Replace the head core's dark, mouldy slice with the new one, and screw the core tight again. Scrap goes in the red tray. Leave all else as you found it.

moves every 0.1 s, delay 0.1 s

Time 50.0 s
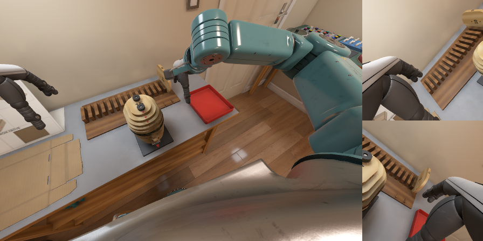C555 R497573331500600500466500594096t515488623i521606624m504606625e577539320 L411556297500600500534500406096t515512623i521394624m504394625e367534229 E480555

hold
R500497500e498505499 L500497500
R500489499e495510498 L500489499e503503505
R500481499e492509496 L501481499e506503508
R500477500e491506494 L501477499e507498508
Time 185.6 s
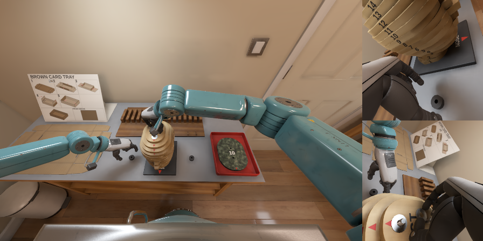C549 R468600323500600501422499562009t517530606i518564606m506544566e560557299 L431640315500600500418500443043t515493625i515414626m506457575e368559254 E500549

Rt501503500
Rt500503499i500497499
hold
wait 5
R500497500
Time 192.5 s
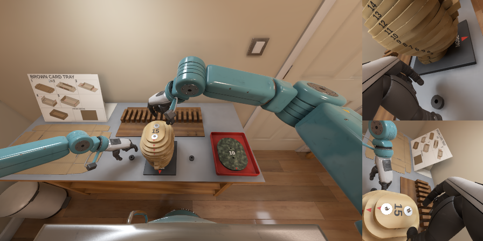C549 R478584322500600500419500558048t518506622i514594624m506544574e570547300 L431640314500600500418500443043t515493625i515414626m506457575e368559254 E500549

Rt498489500i501507499
Rt499495500
Ri500501500
hold
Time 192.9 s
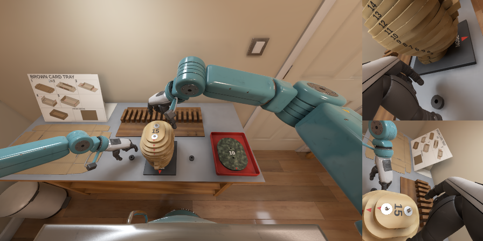C549 R478584322500600500418500558071t516488623i515605623m506544574e570547300 L431640314500600500418500443043t515493625i515414626m506457575e368559254 E500549

R501500500t500502501i500492502
R509501498t500508501i500485502
R519502495t500511501i500484501
R528502493t500513501i500488500
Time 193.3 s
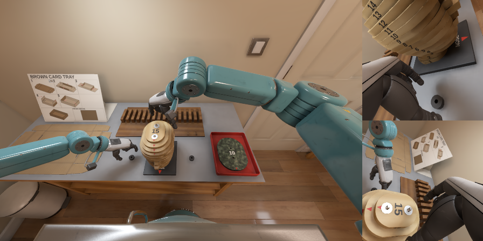C549 R481584321500600500418500558062t515492624i515594626m506544574e574548299 L431640314500600500418500443043t515493625i515414626m506457575e368559254 E500549

R534503492i500496500
R540505490i500496500
R544509489t500503498
R543518489t500499500i500497500
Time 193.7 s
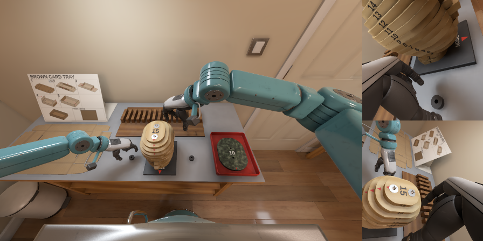C549 R496586318500600501419499558046t516504625i515585625m506544574e590550293 L431640314500600500418500443043t515493625i515414626m506457575e368559254 E500549

R537529490t500514500i501483499m500500498
R525540494t500503500i500499500m500500501e524516480
R514546497i500504500m500500501
R506549499t499499499i499508500m500500501
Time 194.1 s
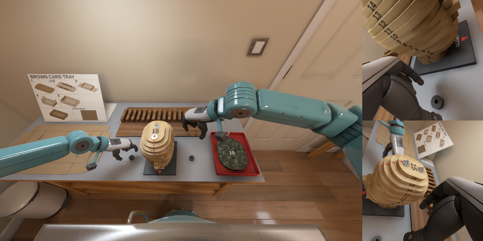C549 R509599314500600500418500558035t516510625i516578625m506543574e601557284 L431640314500600500418500443043t515493625i515414626m506457575e368559254 E500549

R502551499
R500551500t500501500i500501500
R500550500
R500546500
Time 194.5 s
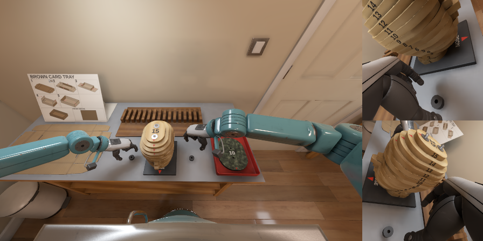C549 R510620314500600500418500558039t515510624i515583625m506544574e600568280 L431640314500600500418500443043t515493625i515414626m506457575e368559254 E500549

R500542499e494517494
R500536500
R500529500
R500517500
